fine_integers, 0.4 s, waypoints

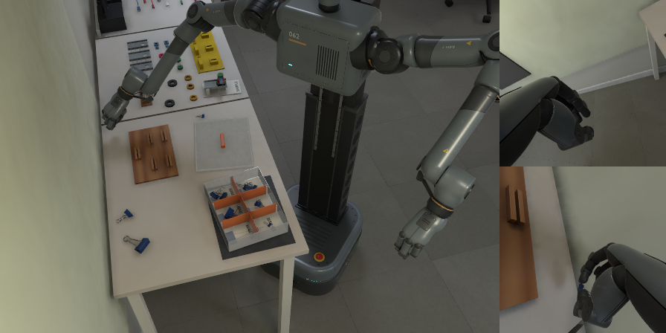R 368 -738 56, 5 -37 -93, 100 -3 7, 2, tips 17 32 107, 25 57 108, 6 44 69, -13 41 61. L 462 470 261, -1 -1 -100, -96 28 1, 15, tips 17 -31 123, 25 -63 125, 6 -63 125, -13 -41 67. Base. Camera 1275 522 1383, -56 -37 -74, -53 85 -3
36790,-73820,5616,20332,19416,-3199,217,1704,3197,10750,2490,5742,10842,560,4385,6852,-1329,4099,6098,46226,47015,26101,18766,-25021,55,1515,1704,-3106,12329,2493,-6276,12495,560,-6267,12490,-1314,-4060,6653,0,0,0

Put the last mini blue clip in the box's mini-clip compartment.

37726,-64366,7534,20331,19431,-3177,69,1696,3461,10730,2492,5464,10761,560,4381,6813,-1319,4129,6098,46244,47015,26044,18767,-25022,53,1526,1716,-3114,12330,2531,-6323,12472,560,-6260,12492,-1333,-4058,6664,68,-3,7
